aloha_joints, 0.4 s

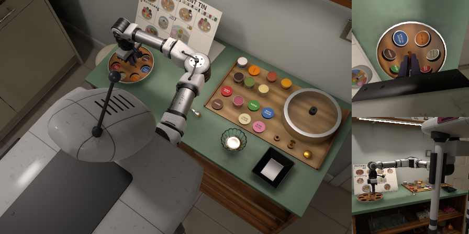R joints -6 90 -92 89 -90 88 5, 599 434 66, 0 0 -100, -100 -1 0, 7. Torso joints 641. Base. Camera 45 -337 1312, 31 32 -89, 58 -81 -9
[-0.106, 1.578, -1.609, 1.553, -1.566, 1.534, 0.079, 0.06, 0.641, 0.000, 0.000, 0.000]

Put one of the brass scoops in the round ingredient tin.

[-0.100, 1.576, -1.612, 1.550, -1.568, 1.532, 0.071, 0.00, 0.641, 0.000, 0.000, 0.000]
